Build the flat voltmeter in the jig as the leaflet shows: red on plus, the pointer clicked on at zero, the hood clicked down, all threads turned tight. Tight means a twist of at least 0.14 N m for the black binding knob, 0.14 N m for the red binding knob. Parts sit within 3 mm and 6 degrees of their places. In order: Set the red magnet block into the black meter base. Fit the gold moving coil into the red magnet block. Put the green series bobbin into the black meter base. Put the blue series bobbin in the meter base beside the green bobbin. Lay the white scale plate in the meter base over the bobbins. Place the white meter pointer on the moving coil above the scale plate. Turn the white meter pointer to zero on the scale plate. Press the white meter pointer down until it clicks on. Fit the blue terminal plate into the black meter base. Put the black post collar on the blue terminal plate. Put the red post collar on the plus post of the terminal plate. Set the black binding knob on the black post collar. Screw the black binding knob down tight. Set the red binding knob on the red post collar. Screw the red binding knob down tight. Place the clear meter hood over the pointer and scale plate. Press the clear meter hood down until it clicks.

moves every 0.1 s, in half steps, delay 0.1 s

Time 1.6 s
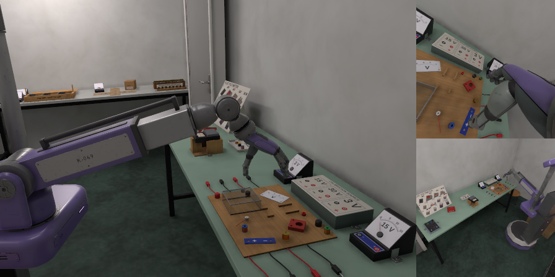C517 R539598482500600500600500496093t515490622i521603619m504605623r487605619l472601598e486554478

R499498498
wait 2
R497500499e498500501
Re498498501
Re497496499
Re500498500
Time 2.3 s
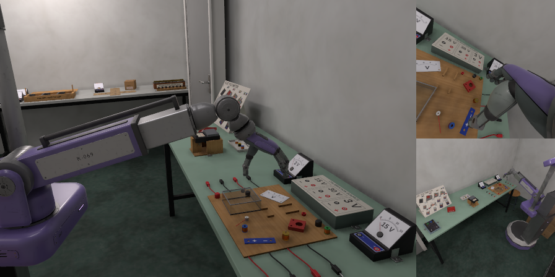C517 R538598482500600500600500496093t515490622i521603619m504605623r487605619l472601598e486553478

Re500498500
Re499494498
Re500496500
Re497494499
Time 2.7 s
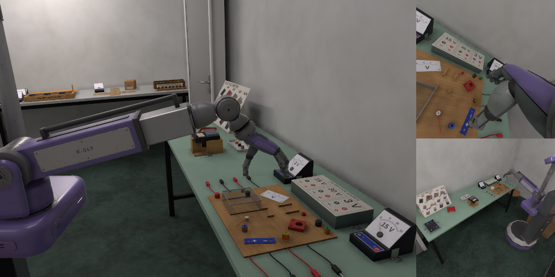C517 R538598482500600500600500496093t515490622i521603619m504605623r487605619l472601598e486552478

Re498494501
Re497494499
Re499494498
Re497494499
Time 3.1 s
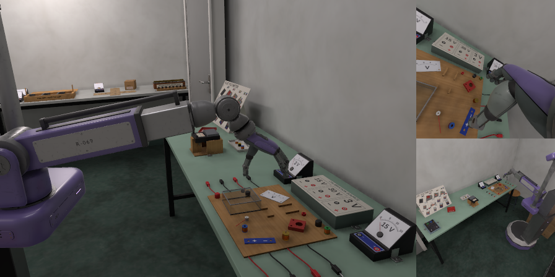C517 R538598482500600500600500496093t515490622i521603619m504605623r487605619l472601598e486551478

Re498494501
Re498494501
Re500494500
Re497492499
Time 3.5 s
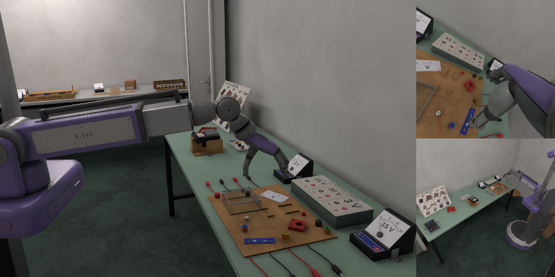C517 R538598482500600500600500496093t515490622i521603619m504605623r487605619l472601598e486550478

Re497492499
Re498492501
R497498499e500494500
Re500494500
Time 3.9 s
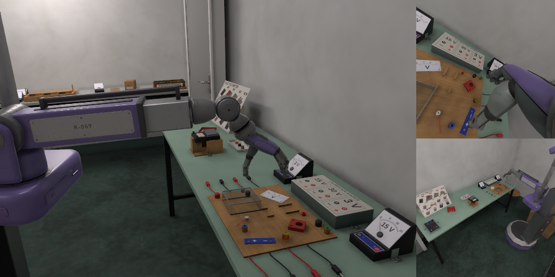C517 R538598482500600500600500496093t515490622i521603619m504605623r487605619l472601598e485548478

hold
R499496498e500496500
hold
hold
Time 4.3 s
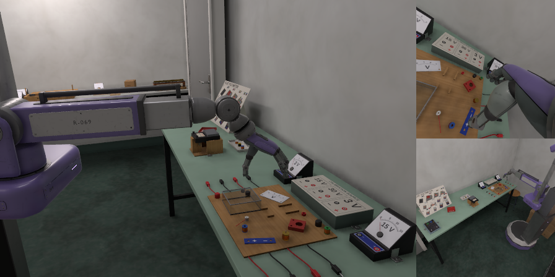C517 R538598482500600500600500496093t515490622i521603619m504605623r487605619l472601598e485548478

hold
hold
R497496497
R498496495
R497496493 B501501501
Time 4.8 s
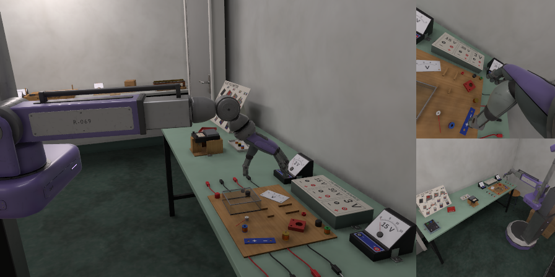C517 R538598482500600500600500496093t515490622i521603619m504605623r487605619l472601598e485548478

R497498488 B501503502
R495498485500502500500 B502504503
R494498481 B502504503
R492498477 B502505504
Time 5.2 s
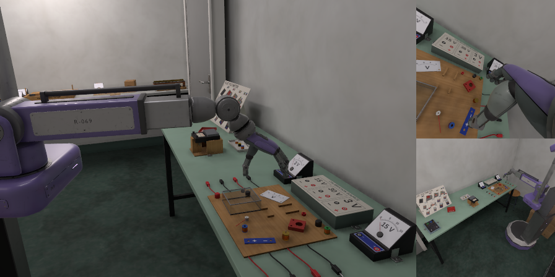C517 R538598482500600500600500495093t515490622i521603619m504605623r487605619l472601598e485548478

R493498475500502500500 B502506505
R492498473 B503507506
R492498467500502500500 B504508506
R490498463500504500500 B504509506
